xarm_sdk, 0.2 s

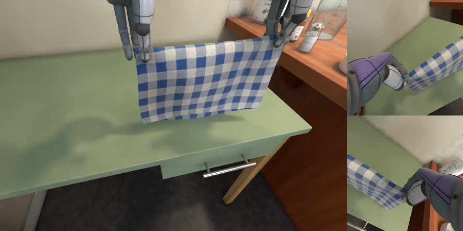R 564 -172 1023, -9 -4 -99, 94 32 -10, 0, tips 16 44 122, 20 59 125, 4 57 125, -12 53 122. L 476 88 1024, -10 -2 -99, -95 -30 11, 2, tips 16 -42 123, 21 -58 125, 4 -58 125, -12 -54 122. Base. Head 6 46. Camera 208 8 1148, 69 7 -72, 10 -100 0
right.set_servo_cartesian([564.4, -171.9, 1023.2, -174.2, 0.2, 108.9])
right.set_gripper_position(0)
right.move_thumb(16.1, 43.7, 122.0)
right.move_index(19.9, 59.4, 125.1)
right.move_middle(4.2, 57.3, 124.8)
right.move_ring(-12.3, 52.5, 122.0)
left.set_servo_cartesian([475.6, 87.8, 1023.9, 174.0, 0.5, -72.6])
left.set_gripper_position(14)
left.move_thumb(15.5, -41.7, 122.7)
left.move_index(20.7, -58.1, 125.2)
left.move_middle(3.8, -58.4, 124.7)
left.move_ring(-12.4, -53.9, 122.0)
base.move(0.0, 0.0, 0.0)
head.move(5.7, 45.9)

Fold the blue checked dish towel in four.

right.set_servo_cartesian([559.4, -173.4, 1023.2, -173.8, 0.1, 109.0])
right.move_thumb(18.3, 60.8, 114.0)
right.move_index(19.7, 44.3, 119.1)
right.move_middle(4.5, 50.5, 121.7)
left.set_servo_cartesian([470.6, 86.3, 1023.9, 173.5, 0.5, -72.7])
left.set_gripper_position(0)
left.move_thumb(17.7, -60.9, 114.2)
left.move_index(20.0, -44.3, 119.9)
left.move_middle(4.3, -52.2, 122.6)
left.move_ring(-12.5, -53.9, 122.0)
base.move(0.0, 0.1, 0.0)
head.move(5.6, 45.8)
